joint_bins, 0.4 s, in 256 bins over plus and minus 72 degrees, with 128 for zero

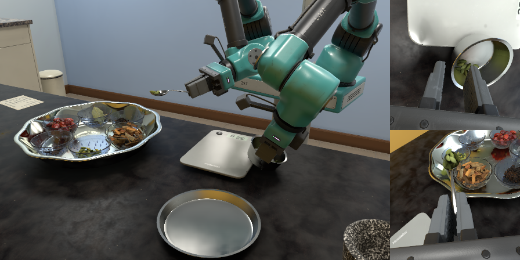R joints -24 57 114 -124 75 154, 686 9 158, 85 -41 -33, -44 -90 0, 8. L joints 5 56 69 7 64 -87, 714 261 74, -15 -46 -88, -97 -12 23, 28. Camera 1319 566 419, -69 -60 -41, -65 76 0

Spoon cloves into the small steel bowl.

128 128 128 128 128 128 1 127 131 131 128 123 128 55
